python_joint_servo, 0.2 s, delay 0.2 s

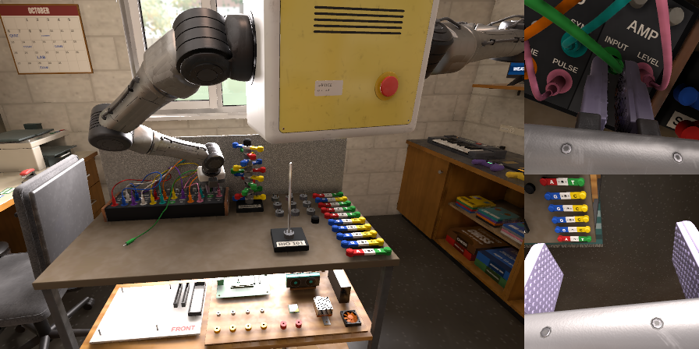R joints 124 84 -112 125 99 -98 40, 366 -420 471, 0 0 -100, 0 -100 0, 94. L joints 54 45 -96 103 23 -63 86, 492 226 101, 48 7 -87, 10 -99 -2, 10. Torso joints 509. Camera -514 268 528, 91 -23 -36, -25 -97 -1
right.servo_j([2.167, 1.473, -1.957, 2.175, 1.735, -1.710, 0.702])
right.gripper.move(0.094)
left.servo_j([0.935, 0.778, -1.670, 1.802, 0.409, -1.102, 1.509])
left.gripper.move(0.010)
torso.move(0.509)

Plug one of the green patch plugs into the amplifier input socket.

left.servo_j([0.922, 0.783, -1.672, 1.797, 0.383, -1.082, 1.514])
left.gripper.move(0.000)
